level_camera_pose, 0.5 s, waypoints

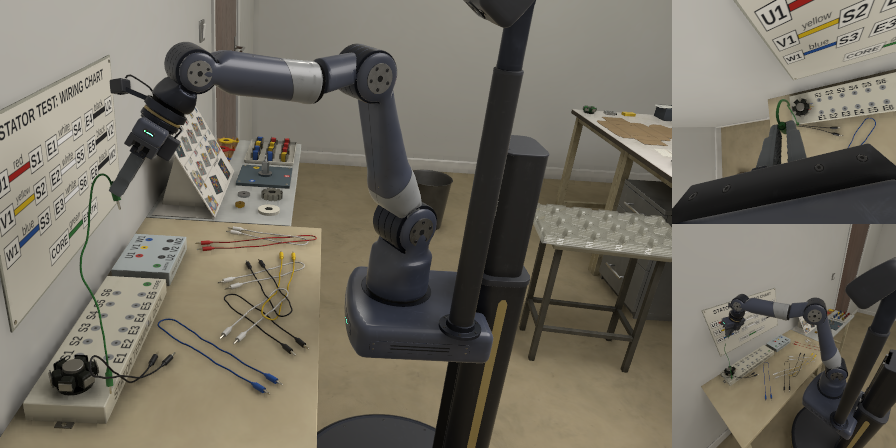R -322 380 911, -49 83 -26, -15 22 97, 10. Base. Camera 794, 3 42 91, 100 -7 0
R419595478451583474485522597010 B500500500

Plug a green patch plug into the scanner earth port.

R433584510435575488490507599000
